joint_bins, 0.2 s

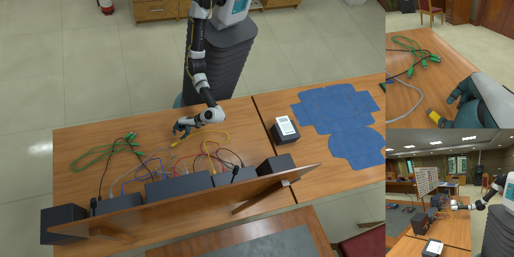R joints 19 16 69 -30 -106 154, 394 -506 81, 23 -49 -84, -90 -43 0, 14, tips 15 26 124, 15 68 125, 6 43 74, -10 40 66, -22 39 60. Torso joints 433. Base. Camera 847 -792 1231, -35 29 -89, 50 86 8

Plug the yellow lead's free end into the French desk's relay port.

134 128 99 129 150 138 37 128 128 128 128 128 128 128 128 128 128 128 128 128 128 128 128 128 128 128
